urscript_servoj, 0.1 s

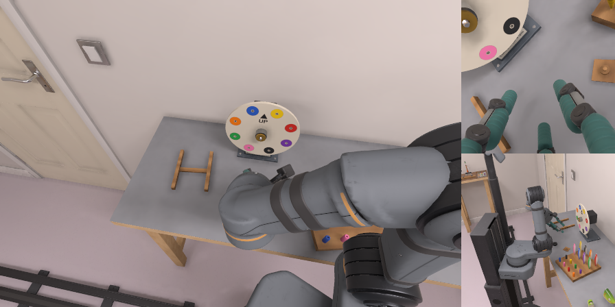R joints -12 -100 6 133 -68 64 -70, 297 327 122, 58 23 -78, 34 -94 -2, 52. Torso joints 723. Base. Camera 3 209 669, 51 33 -79, 55 -84 0
servoj([-0.2014, -1.7463, 0.0973, 2.3159, -1.1828, 1.1124, -1.2246])
rq_move(151)
set_torso([0.723])
set_base([0.000, 0.000, 0.0000])

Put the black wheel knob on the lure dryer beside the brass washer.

servoj([-0.1816, -1.6123, 0.0472, 2.2674, -0.8484, 0.9927, -1.6629])
